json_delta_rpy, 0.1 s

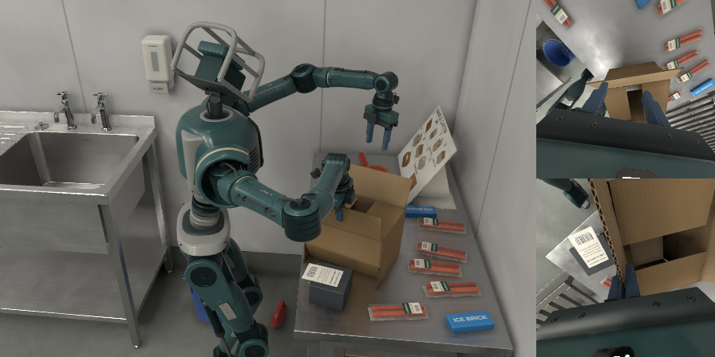R 383 -194 257, 13 15 -98, 58 79 20, 3. L 555 47 374, -6 -5 -100, 50 -86 1, 60. Base. Camera 51 -1460 1174, 8 85 -52, 99 -10 -2

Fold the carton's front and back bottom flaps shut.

{"right": {"position": {"x": -0.2, "y": 11.0, "z": -0.3}, "rotation": {"roll": 0.2, "pitch": 0.2, "yaw": -2.4}, "grip": 0.00}}
